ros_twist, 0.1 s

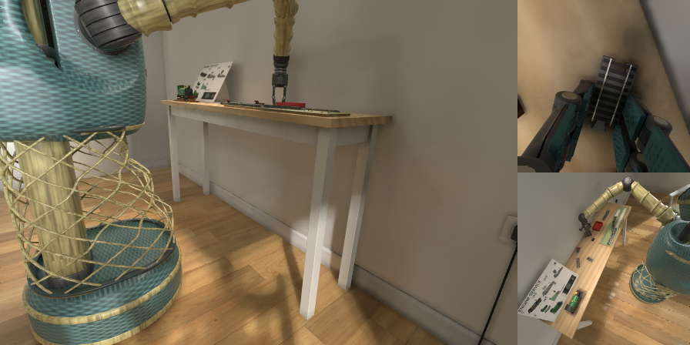R 852 -58 820, -1 0 -100, 74 -67 0, 32. Base. Camera -78 -1081 855, 59 75 -29, 79 -61 4

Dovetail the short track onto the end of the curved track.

twist: {linear: {x: 0.000, y: 0.000, z: 0.000}, angular: {x: 0.00, y: 0.00, z: 0.00}}
gripper: {position: 0.000}
cmd_vel: {linear: {x: 0.000, y: 0.000}, angular: {z: 0.00}}
